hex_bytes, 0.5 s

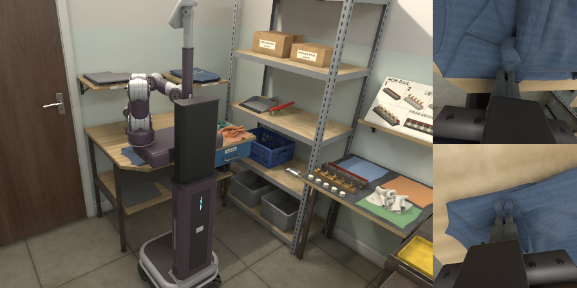R -466 895 1826, 13 99 9, 77 -15 62, 4. L -341 895 1678, 20 97 16, 76 -25 60, 4. Base. Camera 1744, 3 43 90, 100 -6 0

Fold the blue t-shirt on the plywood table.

8038EF66E8277FF7FCFFF7F290D68C82680B803F02800800800
